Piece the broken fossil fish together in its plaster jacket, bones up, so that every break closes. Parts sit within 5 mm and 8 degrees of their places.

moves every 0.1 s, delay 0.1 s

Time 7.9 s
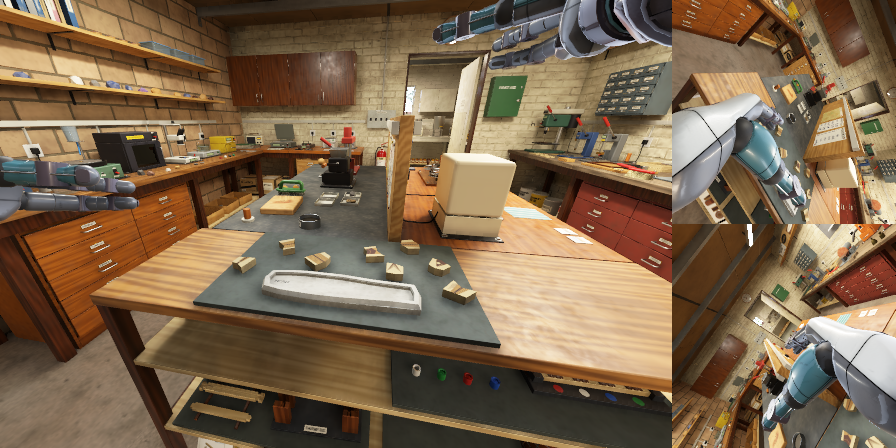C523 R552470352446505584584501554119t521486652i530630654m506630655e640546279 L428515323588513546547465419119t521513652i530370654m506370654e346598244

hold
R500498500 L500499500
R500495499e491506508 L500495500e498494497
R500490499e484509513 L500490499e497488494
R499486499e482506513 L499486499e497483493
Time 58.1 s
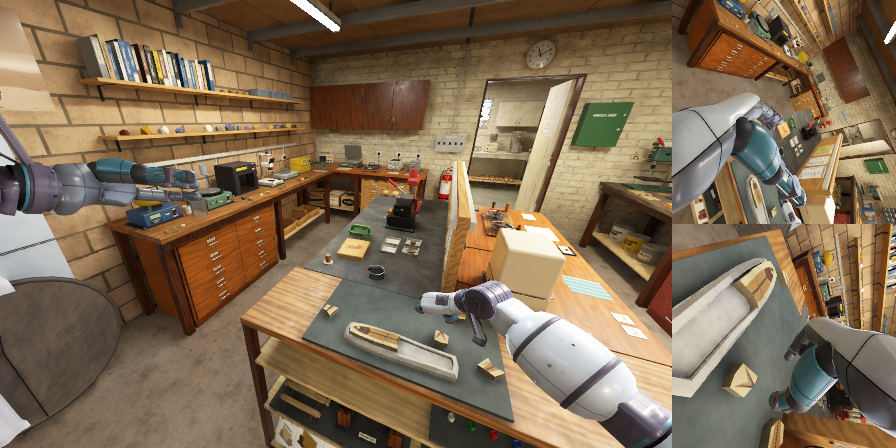C523 R587648410530582548416499554043t522514653i521601654m509555592e636613268 L433523359588514546547465419119t521514652i530370654m506370654e349601267

R524500516503535497500
R524500516502535496500
R525500517502535496500
R525500517502535496500
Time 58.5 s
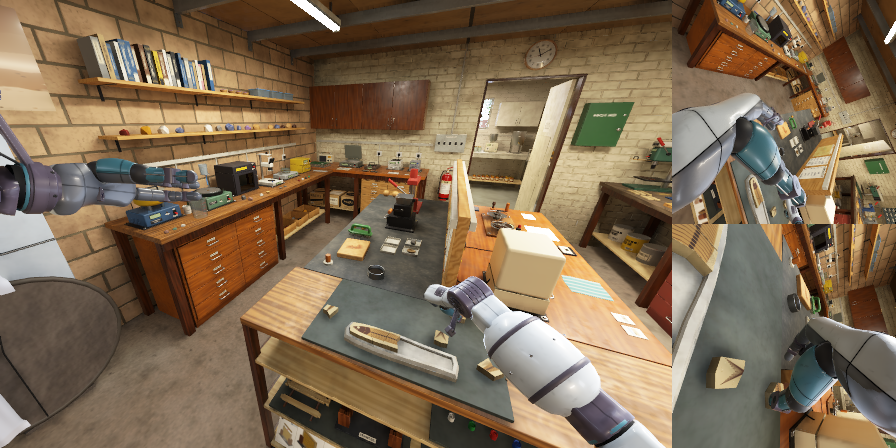C523 R598648415552580529452500588043t522514653i521601654m509555592e627620272 L433523359588514546547465419119t521514652i530370654m506370654e349601267

R525501517501534496500
R524501516501532495500e467498533
R521504514500528495500e470494531
R516506510500521496500e476494524
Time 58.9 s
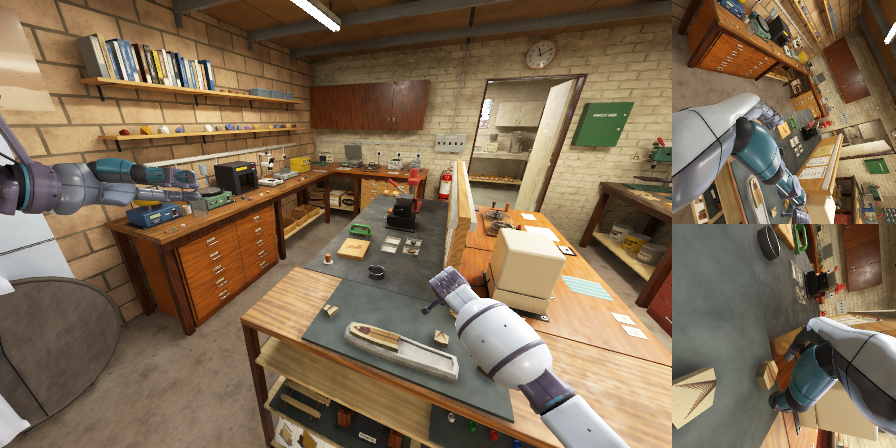C523 R610648421562578502497500600043t522514653i521601654m509555592e613622284 L433523358588514546547465419119t521514652i530370654m506370654e349601267

R510505506500515497500
R505504503500508498500
R502503501
hold
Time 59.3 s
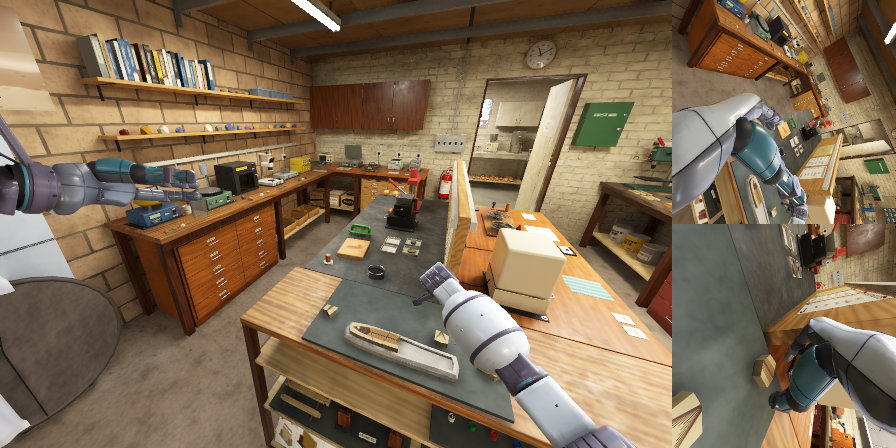C523 R613651423563577490515500599043t522514653i521601654m509555592e605620292 L433523358588514546547465419119t521514652i530370654m506370654e349601267

hold
R500501500
hold
hold
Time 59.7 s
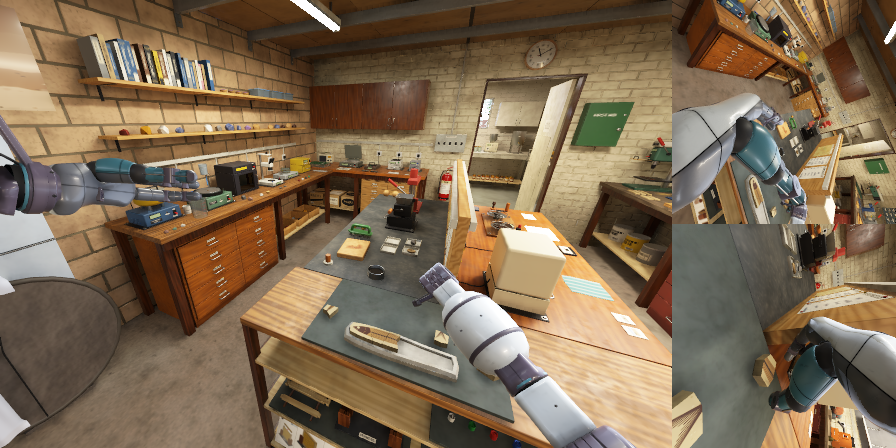C523 R613651423564576490515500599043t522514653i521601654m509555592e605620292 L433523358588514546547465419119t521514652i530370654m506370654e349601267

hold
R500502502
R501506504
R501511506501501500500
R501514507t500502500i500498500
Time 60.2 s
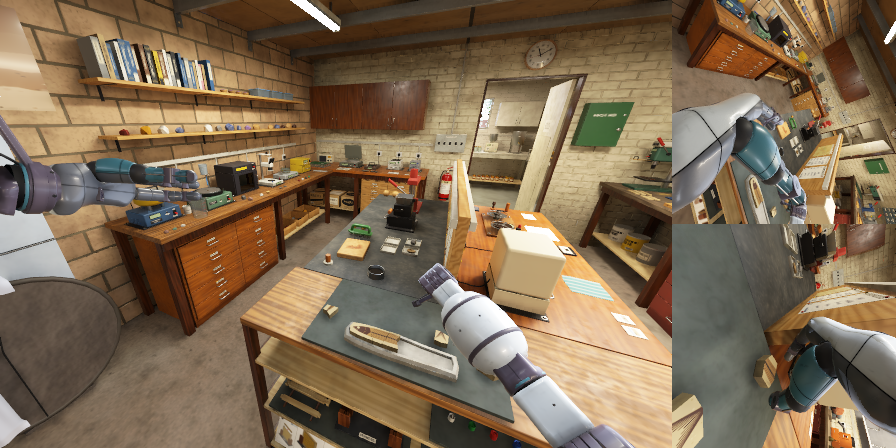C523 R614652423564576490515500599043t522514653i521601654m509555592e604620292 L433523358588514546547465419119t521514652i530370654m506370654e349601267

R501517505
R500516502t500506500i501494500m500500498
R499512500t500503500i500497500m500500501
R500508499t500505500i500495500m500500501
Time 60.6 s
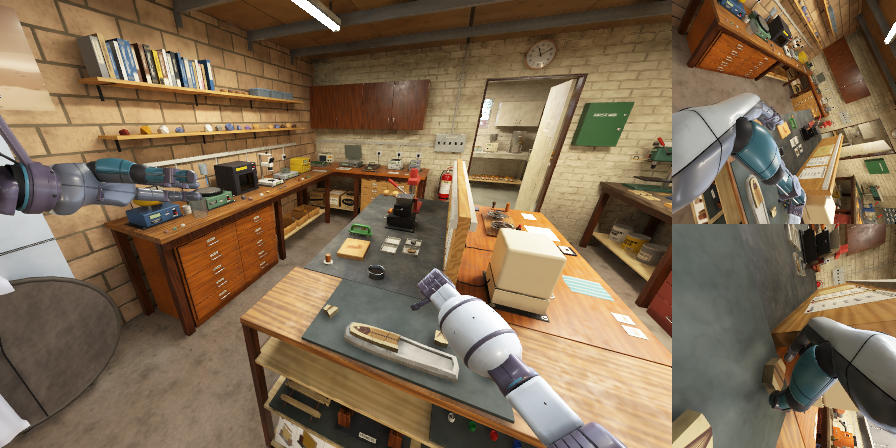C523 R614659425564576490516499599039t522517653i522598654m509555592e601621293 L433523358588514546547465419119t521514652i530370654m506370654e349601267

Ri500496500
Rt499504500i500496500
Rt500504500i500501500
Rt500500499i500499500
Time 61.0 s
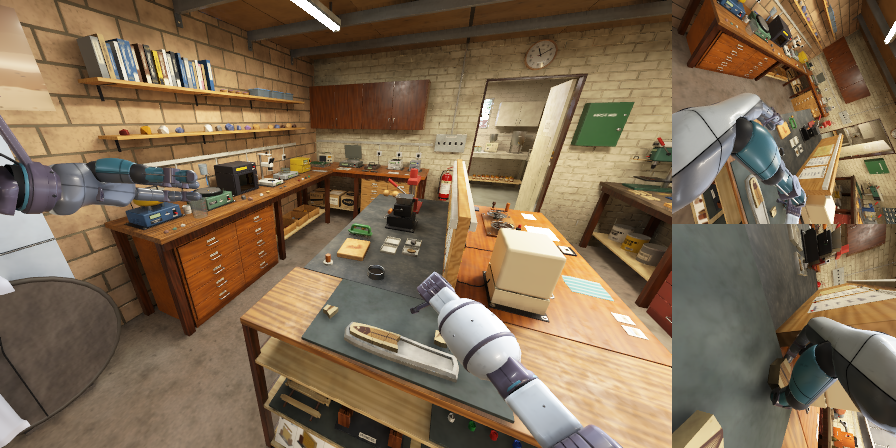C523 R614661425564576490516499599033t521521653i522594654m509555593e601622293 L433523358588514546547465419119t521514652i530370654m506370654e349601267

Rt500504500i500495500m500500499
Rt500508499i501490499m500499496
Rt501511499i502488499
Rm500500496
R500499500t501512498i502488498m500500496
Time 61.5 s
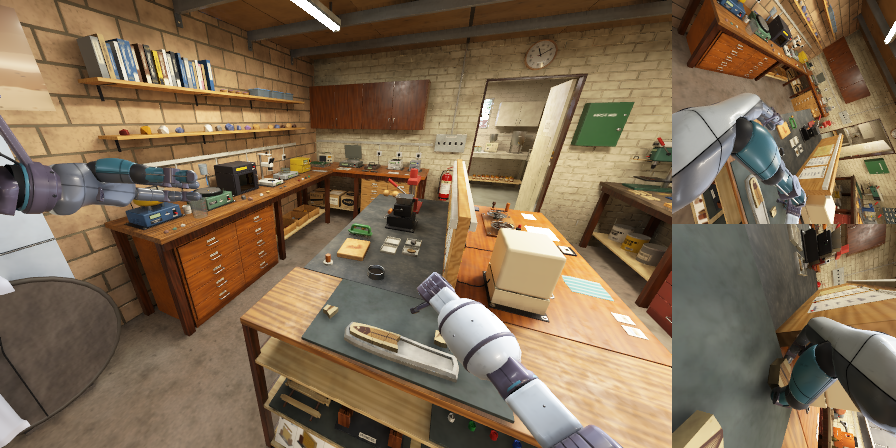C523 R614661425564576490516499599030t522523653i522593655m509554589e601622292 L433523358588514546547465419119t521514652i530370654m506370654e349601267

R500495500i501488498m500500496
R500488500m500500496
R499477500500499500500
R498471499500497500500m500500496
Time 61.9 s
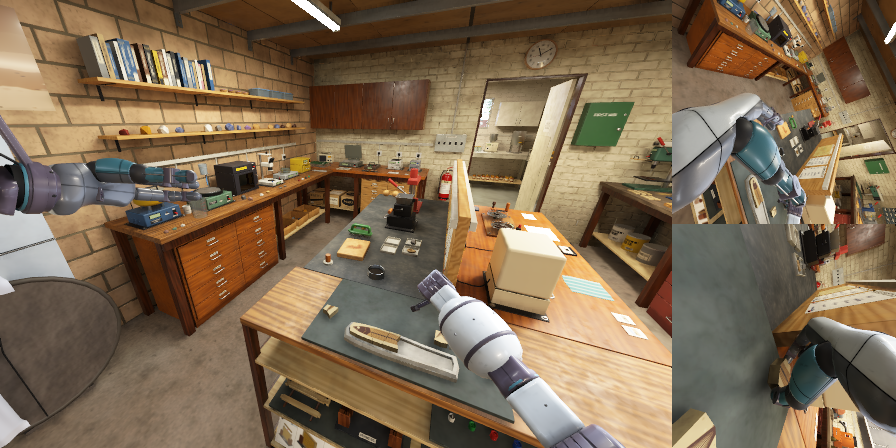C523 R614657425564576491516499599030t522523653i522592655m509554584e602621292 L433523358588514546547465419119t521514652i530370654m506370654e349601267

R494473496500492500500
R490480491499486500500m500500497
R485489486499478500500m500501498e530504474
R481495482499471500500e537504466
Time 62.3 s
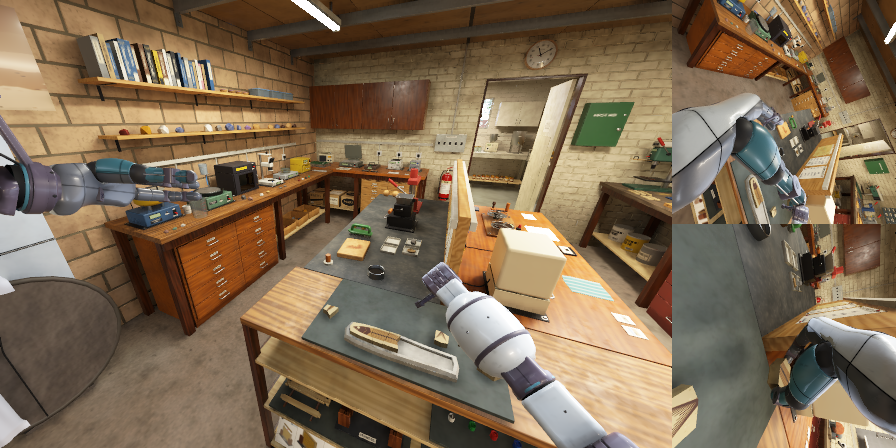C523 R611647423565576500500499600030t522523653i522592655m509554580e607621289 L433523358588514545547465419119t521514652i530370654m506370654e349601267

R478499479499466501500e541502462
R476501478499464501500e542496462
R476501478500463501500
R477500479499463501500
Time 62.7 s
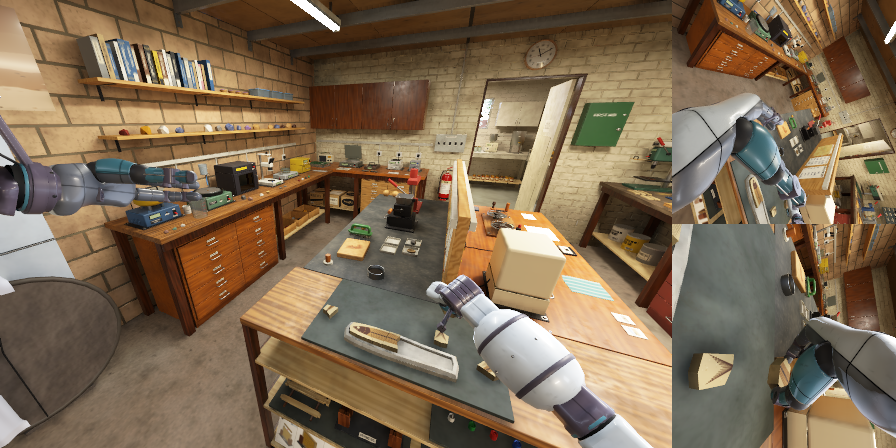C523 R601647416558575530453500588031t522523653i522592655m509555579e623621275 L433523358588514545547465419119t521514652i530370654m506370654e349601267

R478501479499462502500
R479500480499462502500
R481500481498464502500
R481500482498465502500
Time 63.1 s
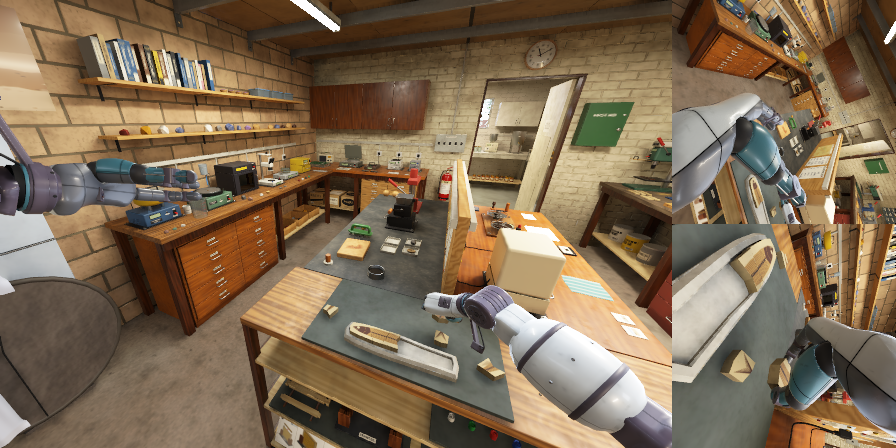C523 R590647409535575556414501552031t522523653i522592655m509555579e639612265 L433523359588514545547465419119t521514652i530370654m506370654e349601267

R482501484498466502500e511484499
R482500485499466502500
R481500485499465501500
R479499485499463501500
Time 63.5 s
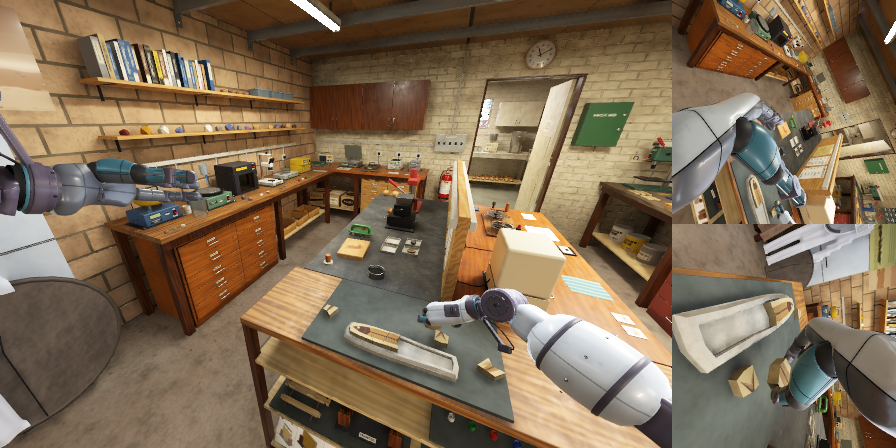C523 R581647402504576565400501505031t522523653i522592655m509555579e644605264 L433523359588514546547465419119t521514652i530370654m506370654e349601267

R478500485498462501500
R478500486498462501500
R477500486498462501500
R476500486498462501500
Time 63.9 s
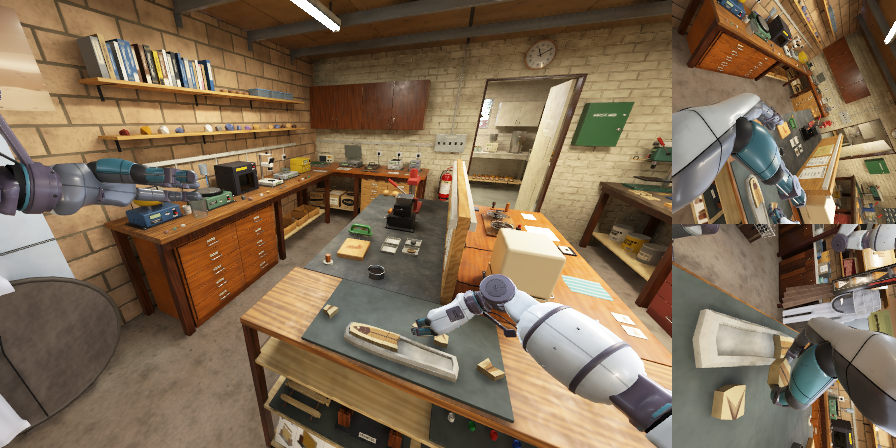C523 R570647395470576557412501453031t522523653i522592655m509555579e639606271 L433523359588514546547465419119t521514652i530370654m506370654e349601267

R478501488498465500500
R480502489498468500500e474491536
R483504491498474499500
R488505494499481499500
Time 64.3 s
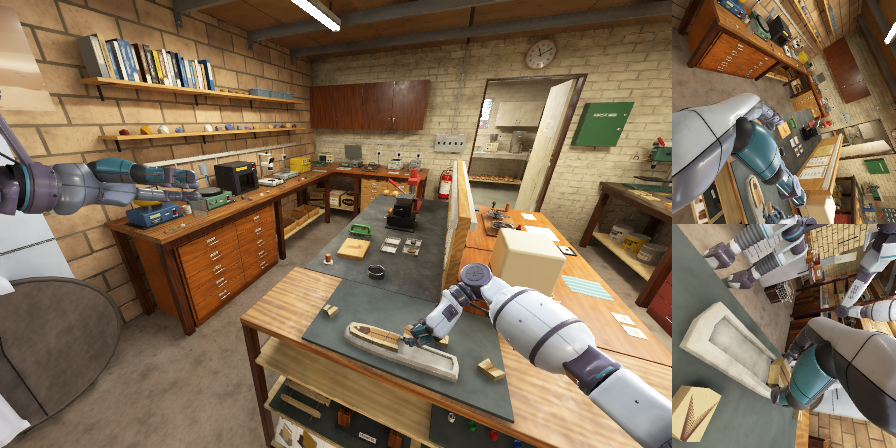C523 R561647388446576535445499417031t522523653i522592655m509555579e629604285 L433523359588514546547465419119t521514652i530370654m506370654e349601267

R493504497499489499500
R497503498499495500500
R499501499
hold
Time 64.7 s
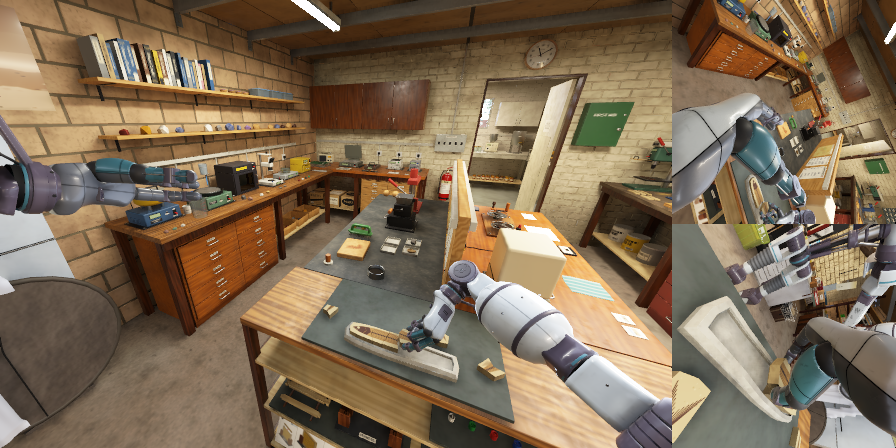C523 R558649387442577527457499410031t522523653i522592655m509555579e623603291 L433523358588514546547465419119t521514652i530370654m506370654e349601267

R500500500500500499500
hold
hold
hold
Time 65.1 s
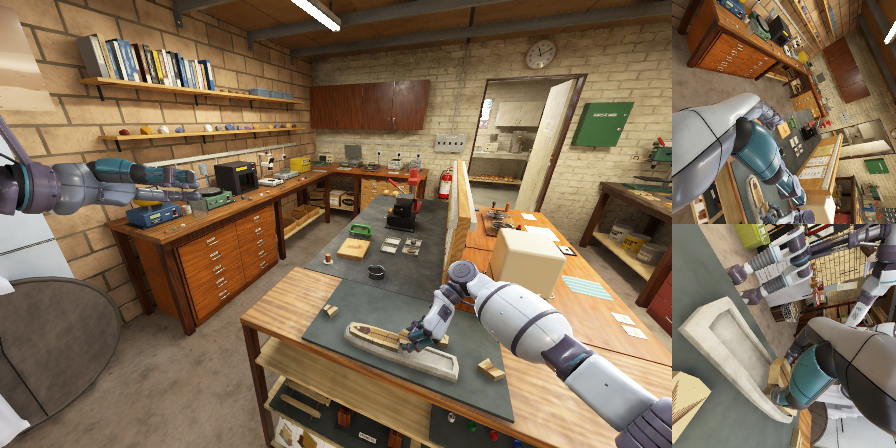C523 R558649387442577527457499410031t522523653i522592655m509555579e623603291 L433523358588514546547465419119t521514652i530370654m506370654e349601267

hold
R501500500501499501500
R501501500
R500503500501498501500
R500504500501498501500
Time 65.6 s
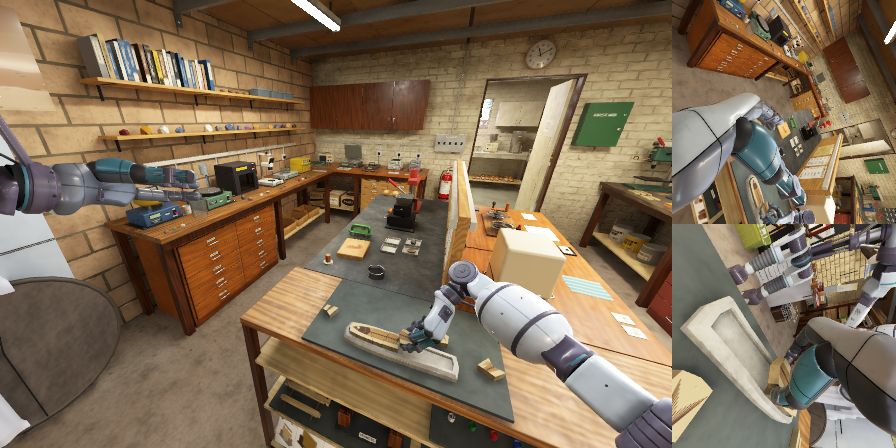C523 R558650387441576527458500409031t522523653i522592655m509555579e623603291 L433523358588514546547465419119t521514652i530370654m506370654e349601267

R500506500501499501500
R500508500
R499510501
R499510501
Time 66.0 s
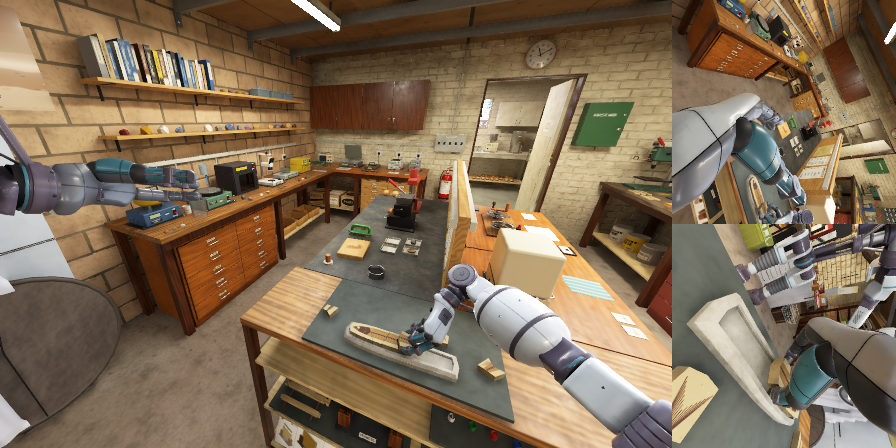C523 R558653387440575527459500409031t522523653i522592655m509555579e622604291 L433523358588514546547465419119t521514652i530370654m506370654e349601267

R498509501
R497507501
R498505501
R500503500
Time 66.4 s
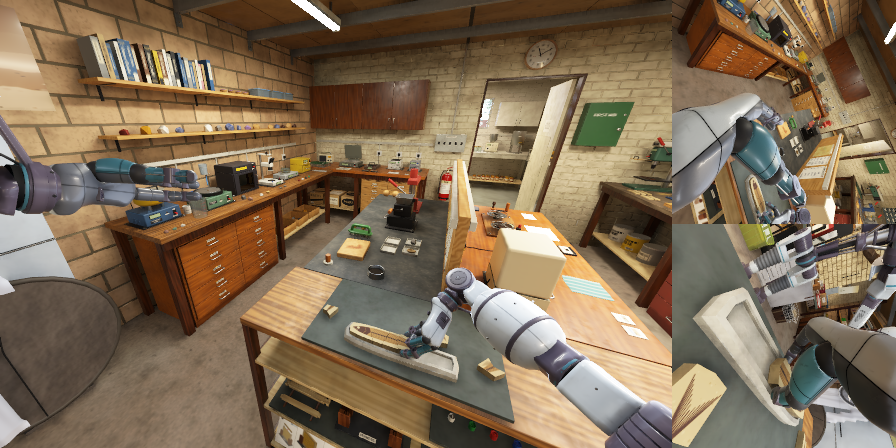C523 R557656387440575527459500409031t522523653i522592655m509555579e620606292 L433523358588514546547465419119t521514652i530370654m506370654e349601267

hold
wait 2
Rt500506499i501494499
R500501500t501500500i500499500
R500500500t500499500i500501500
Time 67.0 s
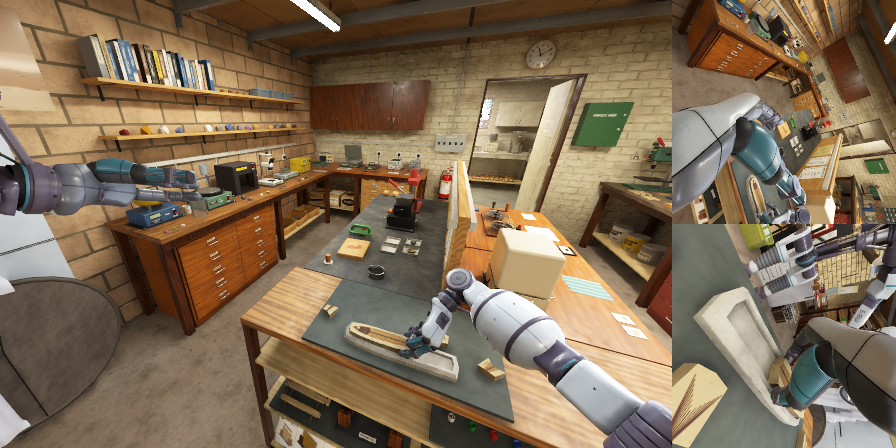C523 R557656388440575527459500409031t522522653i522592654m509555579e620606292 L433523359588514546547465419119t521514652i530370654m506370654e349601267

R500499500
R500495500t499500500i500502500
R500490500t500499500
R501484499500501500500t500495500i500505500m500500501
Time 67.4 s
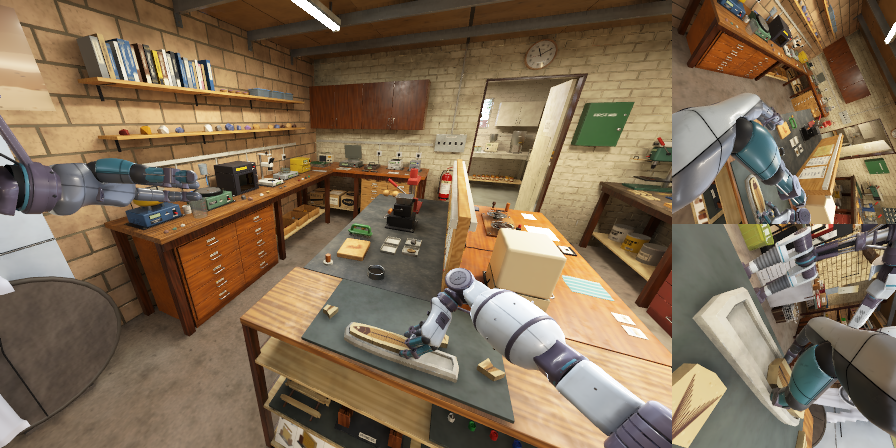C523 R557656387440575527459500409034t522520653i522594655m509555579e620606292 L433523358588514546547465419119t521514652i530370654m506370654e349601267

R502481499500503500500t500498500i500502500m500499506e510492497
R506484497500508500500i500502500m500500507
R512489495500514500500m500500508
R519497491499522500500i500501500m500500507
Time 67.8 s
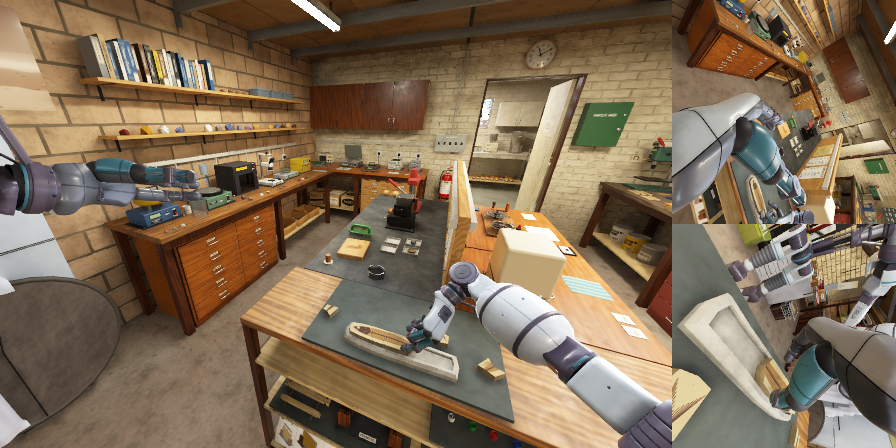C523 R558649387442576530454501411037t522518653i522597654m509554585e625603290 L433523358588514546547465419119t521514652i530370654m506370654e349601267

R525499489499529500500m500500506
R529499487500534501500t499500500e542504443
R529499487500536501500e541499440
R529499487500537501500e537494442
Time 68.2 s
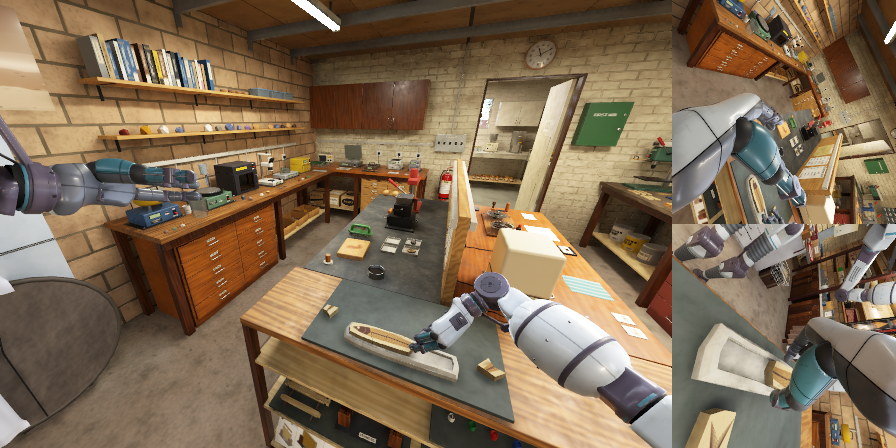C523 R568648384459577549424500435037t522518653i522598654m509554592e639606271 L433523358588514545547465419119t521514652i530370654m506370654e349601267

R529499488500538501500
R529500488500538501500
R528500489500537501500
R526499490500535501500e519487464
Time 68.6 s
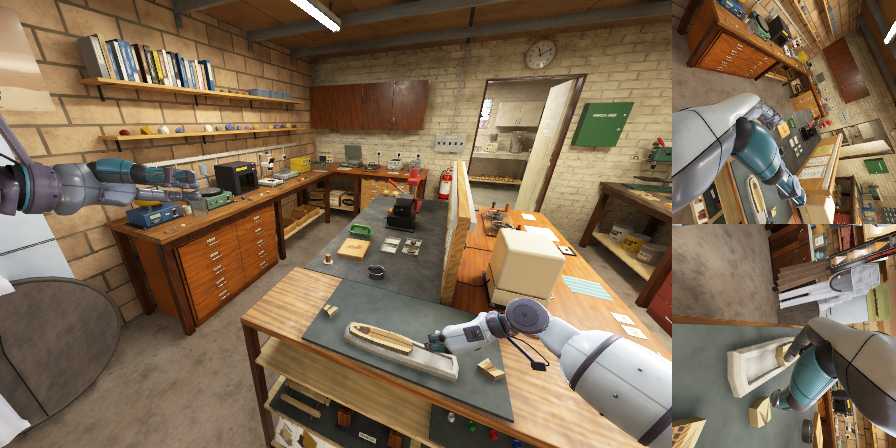C523 R581648380490578562401500485038t521518653i522598654m509555593e653602250 L433523359588514545547465419119t521514652i530370654m506370654e349601267

R524499491501533501500e508503468
R523500492501532501500e496524470
R524500493500533501500e485539473
R527500493500535500500e481540479
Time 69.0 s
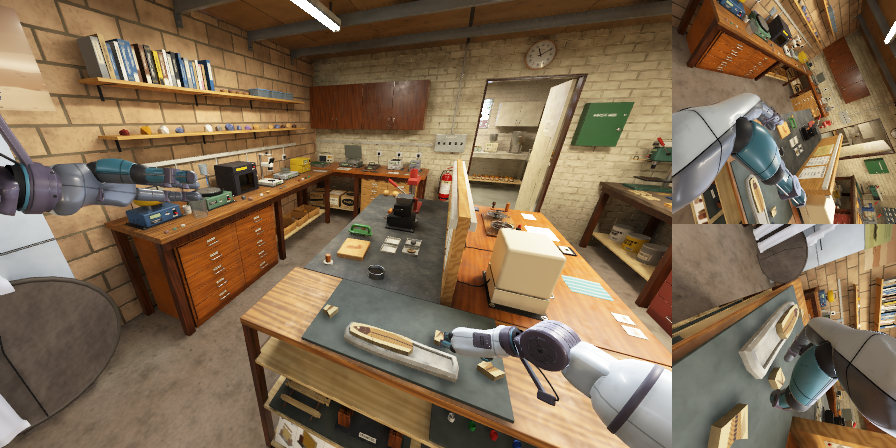C523 R593648376519578559406499533038t521518653i522598654m509555593e656602236 L433523359588514545547465419119t521514652i530370654m506370654e349601267

R529499494500537499500e479538485
R529501494500536500500
R527503495500534500500
R522505496500528499500
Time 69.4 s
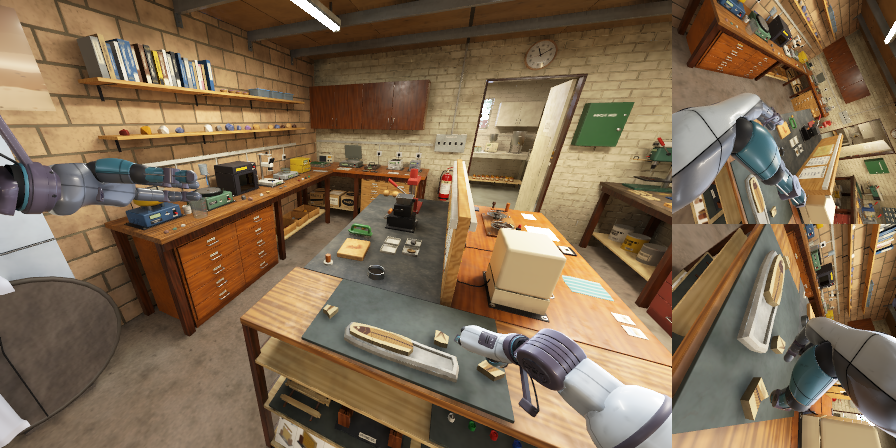C523 R606648373544580542433498574038t521518653i522598654m509555593e648617230 L433523358588514545547465419119t521514652i530370654m506370654e349601267

R516507497500521499500
R510507498500513499500
R505506499
hold
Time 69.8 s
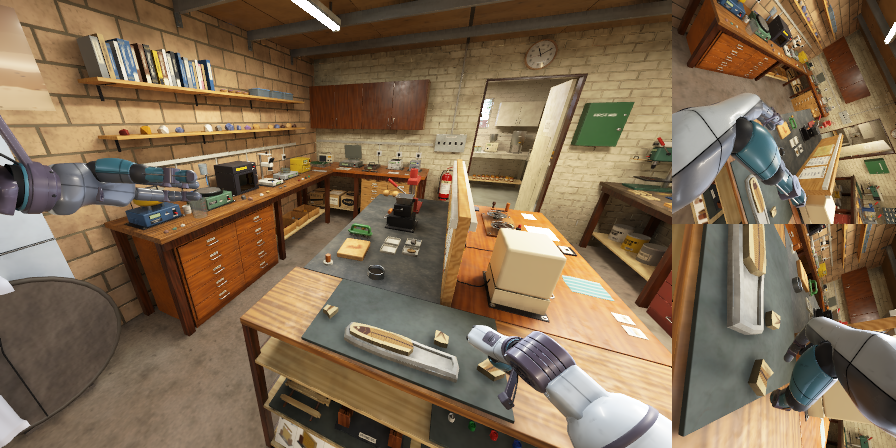C523 R613650370553580527459497591038t521518653i522598654m509555593e641626230 L433523358588514546547465419119t521514652i530370654m506370654e349601267

R500501500500501499500
hold
hold
R500501500
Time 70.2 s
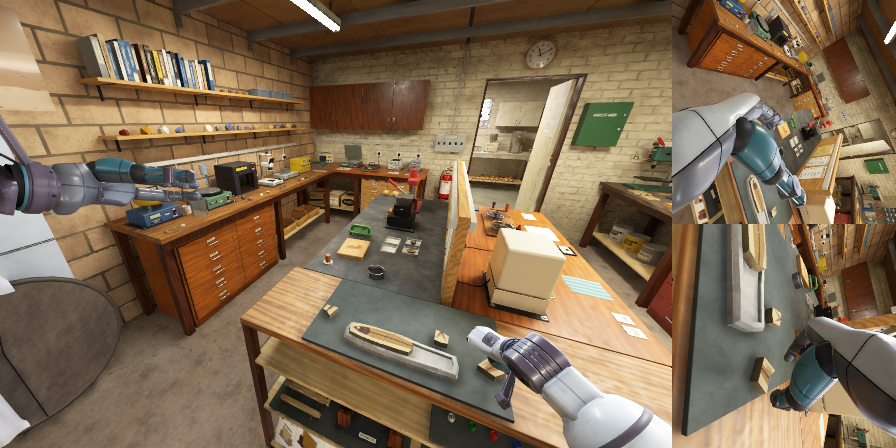C523 R614651370555580526460498592038t521518653i522598654m509555593e640627231 L433523358588514546547465419119t521514652i530370654m506370654e349601267

hold
hold
hold
R500502499
R499505498
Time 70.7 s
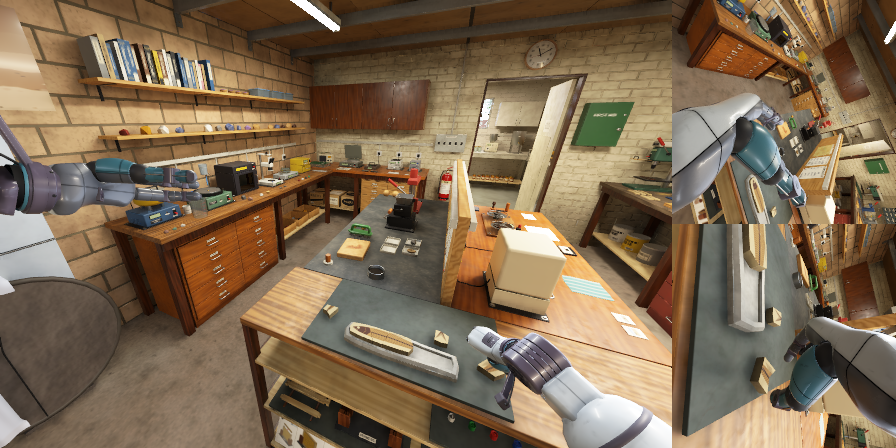C523 R614651370555580525460498592038t521518653i522598654m509555593e640627231 L433523358588514546547465419119t521514652i530370654m506370654e349601267

R499511498499501499500
R498515498t500502500i500498500
R498517499
R499515499t500505500i500495500m500500498
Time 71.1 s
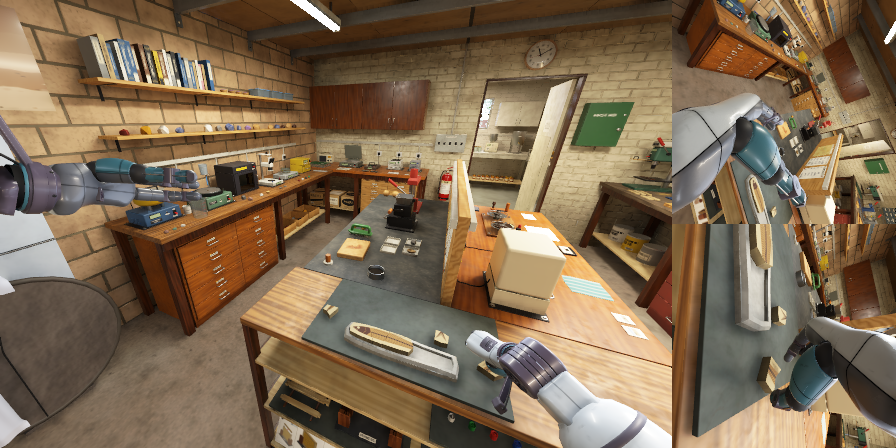C523 R613655370556579524461499592037t521518653i522598654m509555593e639629230 L433523358588514546547465419119t521514652i530370654m506370654e349601267

R500512499t500502500i500498500m500500501
R500508499t500505500i500496500m500500501
R500504500i500495500
Rt500504500
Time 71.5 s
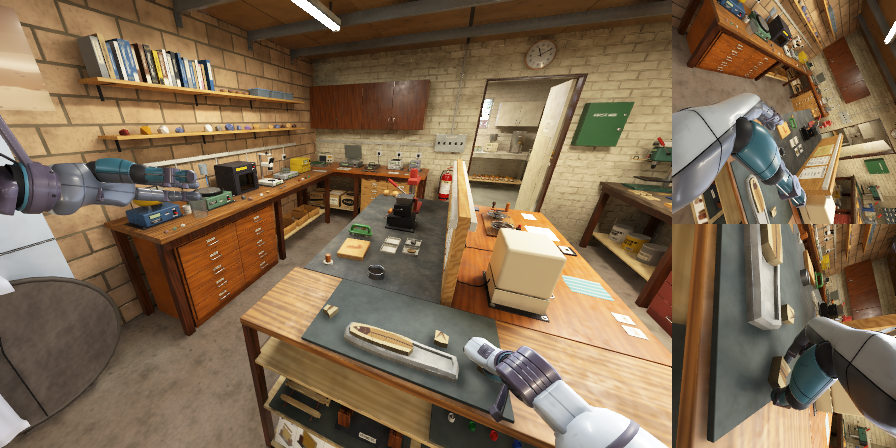C523 R613660369556579524461499592032t521522653i522594655m509555593e638630228 L433523358588514546547465419119t521514652i530370654m506370654e349601267

Rt500503500i500501500
Rt500499500i500499500
Rt501504499i501494499m500500499
Rt501508499i501490499m500499496
Rt501511498i501488498
Rm500500496
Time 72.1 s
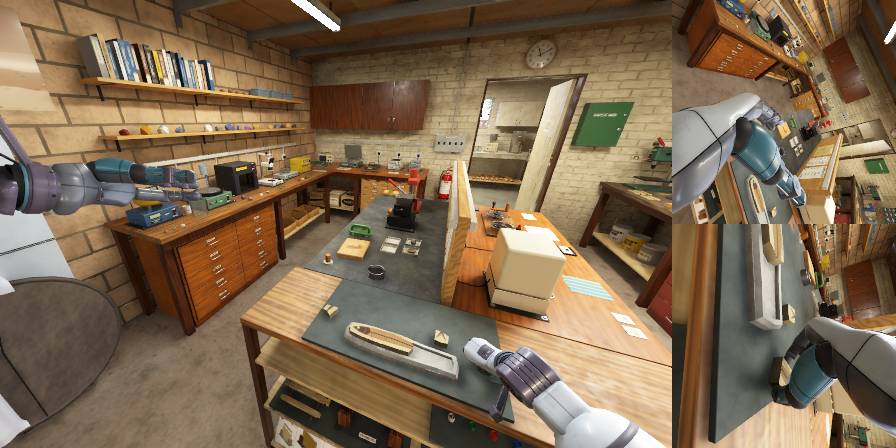C523 R613661369556579524461499592026t521526653i522590654m509554592e638630228 L433523358588514546547465419119t521514652i530370654m506370654e349601267

R500499500t501512498i502489498m500500496
R500494500m500500496
R500488500m500500496
R499478500m500500496
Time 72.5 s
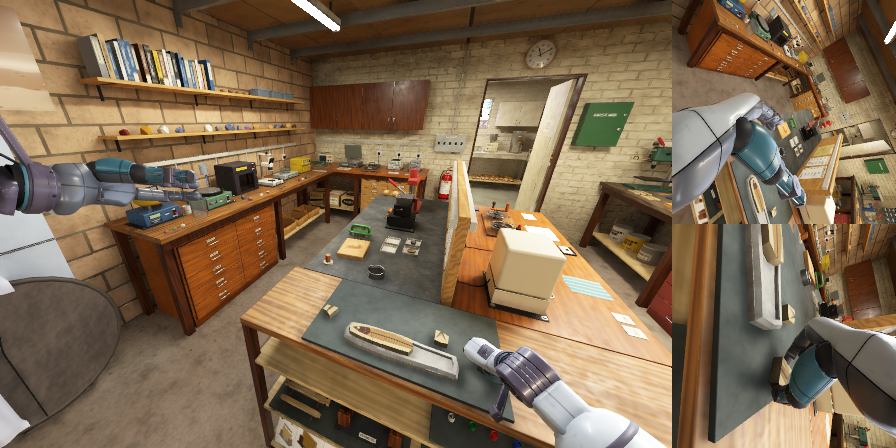C523 R613660369556579524461499592025t521526653i522589654m509554586e638630228 L433523358588514546547465419119t521514652i530370654m506370654e349601267

R498472500500498500500
R495473501500492500500m500500496
R491481501499486500500
R486490502499478500500
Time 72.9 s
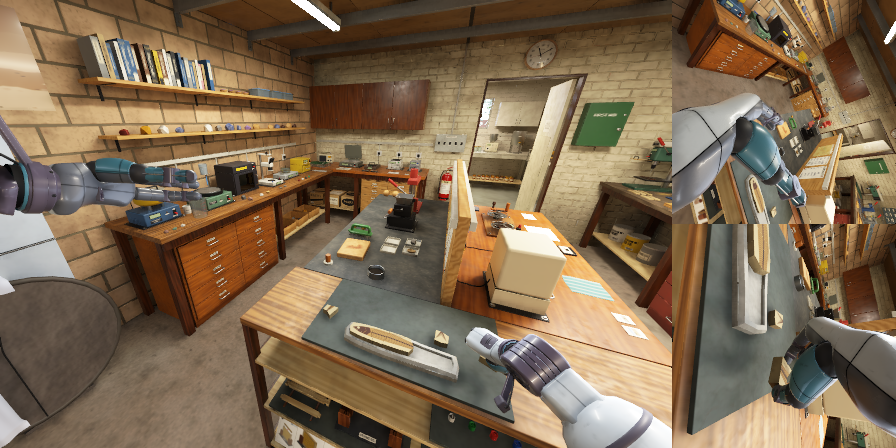C523 R612650369555579527457499590025t521526653i523589654m509554582e642626230 L433523358588514546547465419119t521514652i530370654m506370654e349601267

R482496503499470500500m500502498
R479500504499465501500
R478500504500464501500
R480501505500464501500e518468510
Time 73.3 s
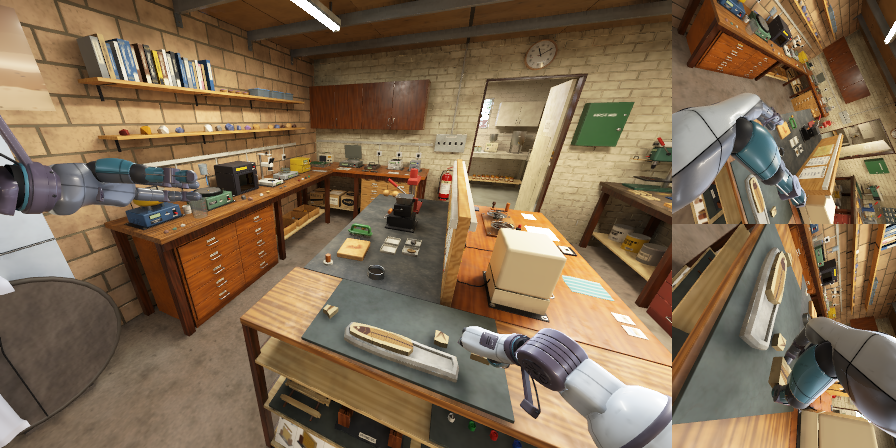C523 R604647371541579545425501566026t521526653i523589654m509556578e651614230 L433523358588514546547465419119t521514652i530370654m506370654e349601267

R481501506499465502500e510478515
R481501507499465502500e501489521
R480500507499465501500
R478501507499464501500
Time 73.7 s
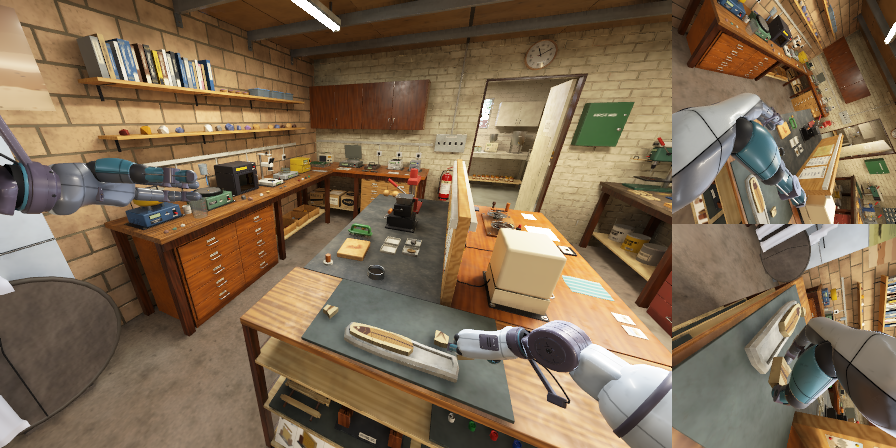C523 R594647374514579559402501522026t521526653i523589654m509556578e656604236 L433523358588514546547465419119t521514652i530370654m506370654e349601267

R477501508498463501500
R477501510498462501500
R477500511499462501500
R476501511499462500500
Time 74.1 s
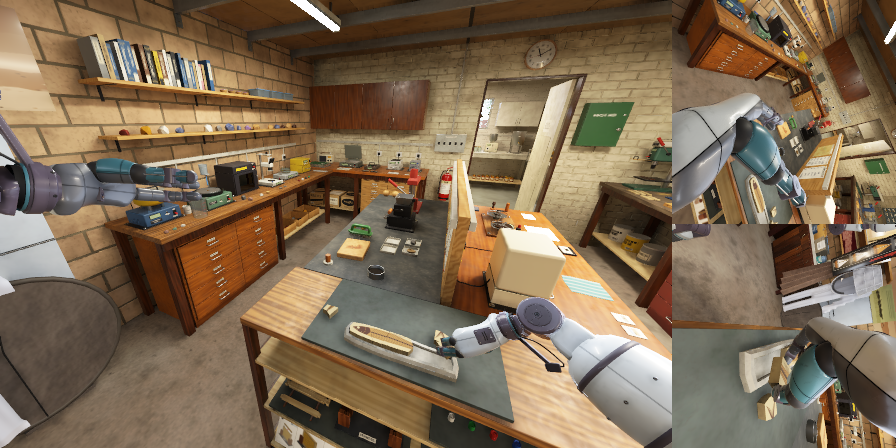C523 R584647377482580558405501469026t521526653i523589654m509556578e649608251 L433523359588514546547465419119t521514652i530370654m506370654e349601267

R475500510499462500500
R476501510498465500500
R478503510498468499500
R482504508499475499500
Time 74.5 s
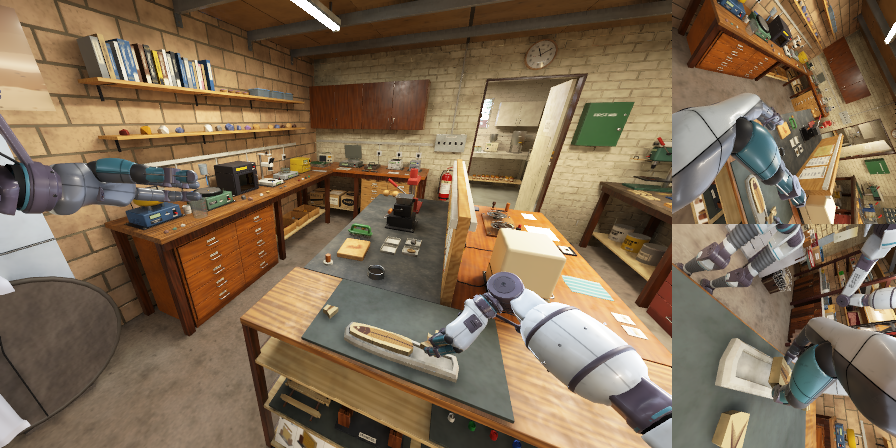C523 R573647380454579540434500425026t521526653i523589654m509556578e635609273 L433523359588514546547465419119t521514652i530370654m506370654e349601267

R487505506499482499500
R493506502499490499500
hold
R500501500500499499500
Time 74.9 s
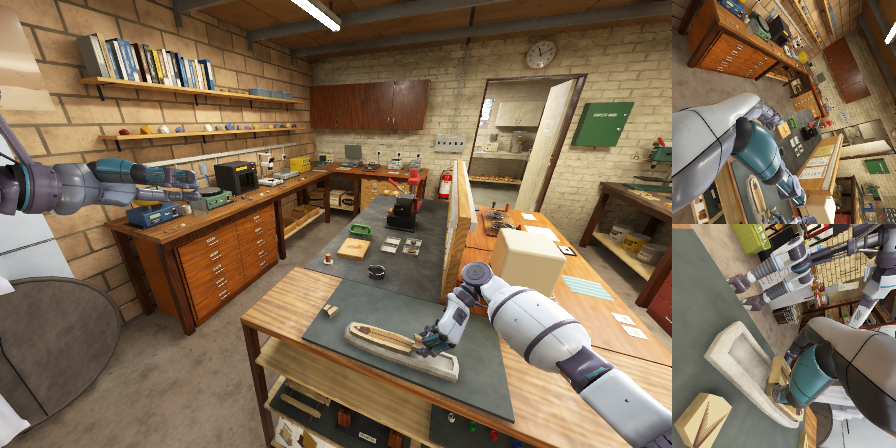C523 R567649382445579525457499410026t521526653i523589654m509556578e625607286 L433523359588514546547465419119t521514652i530370654m506370654e349601267

R500501500
R500501500500500499500
hold
hold
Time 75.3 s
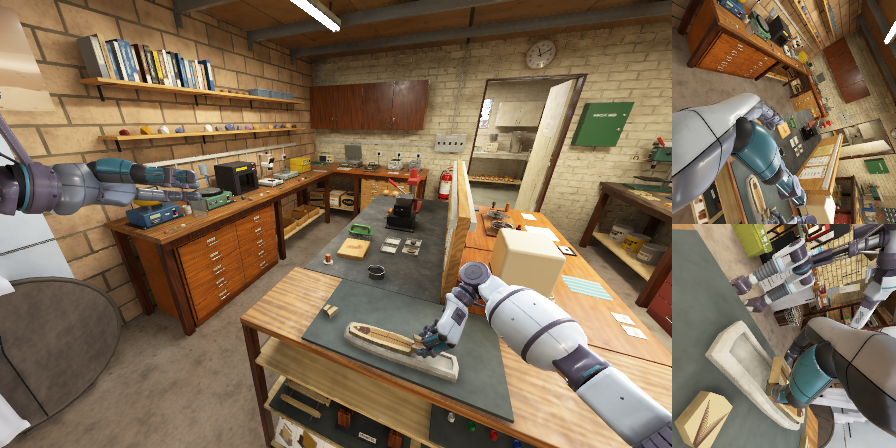C523 R567650382445580525458500409026t521526653i523589654m509556578e625606287 L433523359588514546547465419119t521514652i530370654m506370654e349601267

hold
R500500500500500501500
R500501501
R500503501501500502500
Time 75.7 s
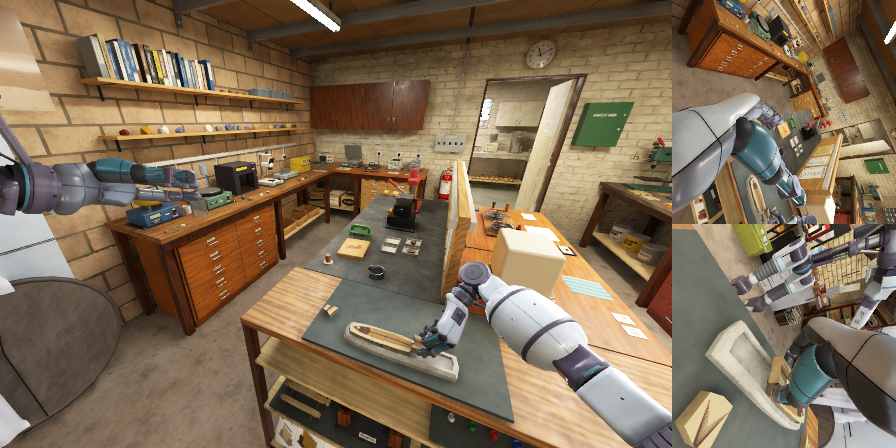C523 R567650383445580525458500409026t521526653i523589654m509556578e625606287 L433523359588514546547465419119t521514652i530370654m506370654e349601267

R500504501e501499500
R501506500
R500507500
R499510500
